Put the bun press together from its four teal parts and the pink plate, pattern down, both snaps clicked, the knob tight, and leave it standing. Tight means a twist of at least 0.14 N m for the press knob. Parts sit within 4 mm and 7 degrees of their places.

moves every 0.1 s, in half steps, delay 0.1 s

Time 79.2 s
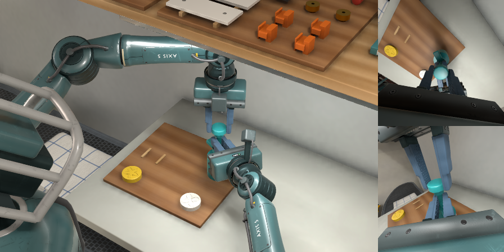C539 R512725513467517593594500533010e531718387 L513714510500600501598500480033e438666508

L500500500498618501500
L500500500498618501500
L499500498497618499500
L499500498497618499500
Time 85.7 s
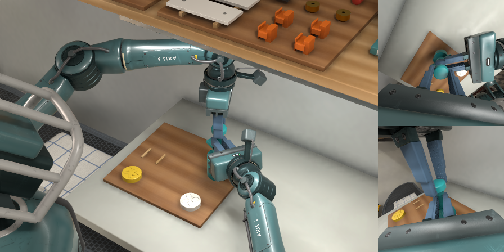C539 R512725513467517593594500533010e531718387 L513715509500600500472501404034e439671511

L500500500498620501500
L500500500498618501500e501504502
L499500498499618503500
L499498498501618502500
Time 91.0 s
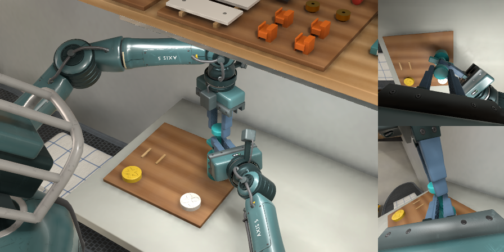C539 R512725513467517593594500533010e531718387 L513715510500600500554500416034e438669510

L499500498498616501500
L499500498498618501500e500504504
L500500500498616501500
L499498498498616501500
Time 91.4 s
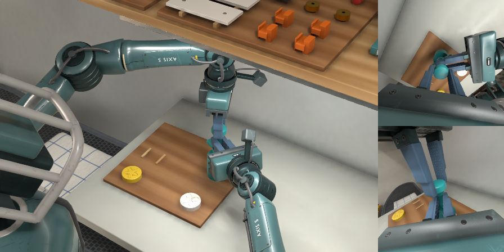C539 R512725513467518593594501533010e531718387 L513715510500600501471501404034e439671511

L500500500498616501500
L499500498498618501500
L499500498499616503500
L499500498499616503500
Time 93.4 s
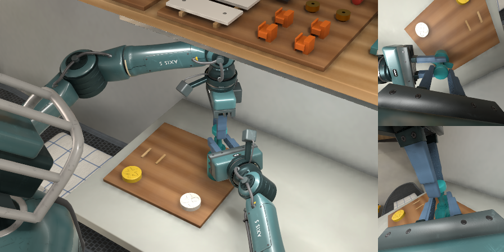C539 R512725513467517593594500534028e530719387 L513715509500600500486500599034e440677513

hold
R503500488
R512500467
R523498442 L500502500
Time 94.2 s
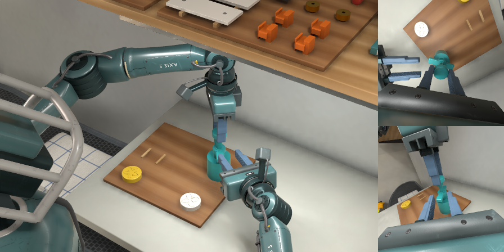C539 R518723497467517593594500533030e532720371 L513717509500600500486500599034e440678514

R517480453 L498524501
R509486472 L498514501500500500521
hold
hold
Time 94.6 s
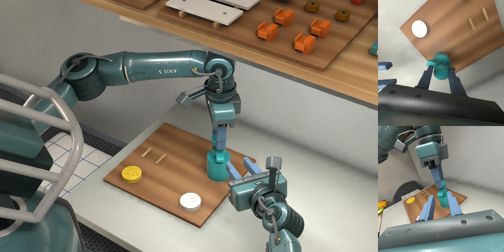C539 R522719486467517593594500533030e532718361 L513723509500600500486500599043e439680516

hold
hold
hold
L502490499
L502472499
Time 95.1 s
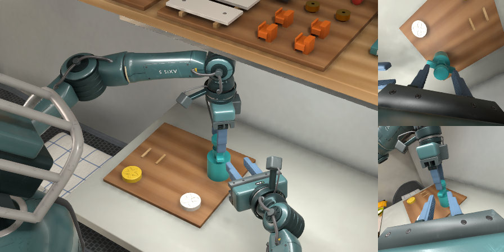C539 R522719486467517593594500534030e532719361 L513723509500600500486500599055e439681516

L487462501
L463466505e466476522
L436476508
L413484510
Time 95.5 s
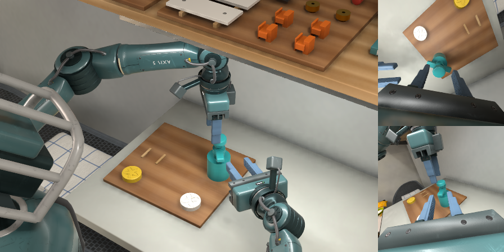C539 R522719486467517593594500534030e532718361 L508716510500600500486500599055e436677517

L408488510
L417492510498500501500
L441496506
L473498503
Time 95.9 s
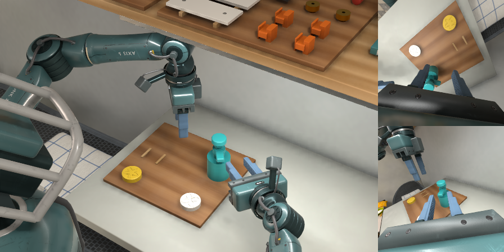C539 R522719486467517593594500534030e532718361 L490713512500600500486500599055e420676527

hold
hold
hold
hold
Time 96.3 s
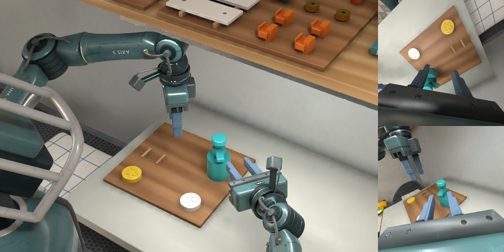C539 R522719486467517593594500534030e532718361 L488713513500600500486500599055e417676529

hold
hold
hold
hold
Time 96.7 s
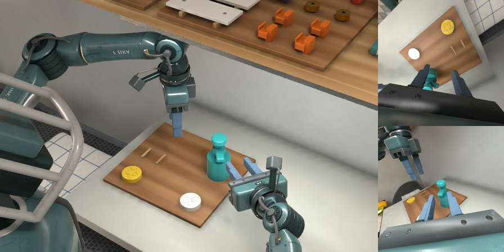C539 R522719486467517593594500534030e532718361 L488713513500600500486500599055e417676529

hold
hold
hold
hold
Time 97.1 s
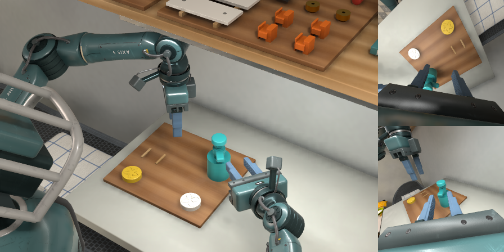C539 R522719486467517593594500534030e532718361 L488713513500600500486500599055e417676529

done
